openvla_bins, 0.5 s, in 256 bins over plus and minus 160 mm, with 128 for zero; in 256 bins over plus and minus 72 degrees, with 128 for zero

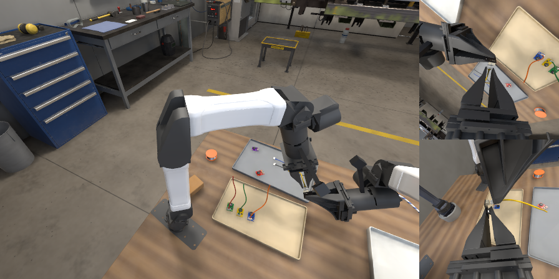R 269 151 530, -93 21 29, 9 -65 76, 7. L 255 120 528, 39 68 63, -92 23 32, 11. Camera 649, 0 -72 -70

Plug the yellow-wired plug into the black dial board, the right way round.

128 127 129 128 128 128 0 127 129 127 128 127 128 2
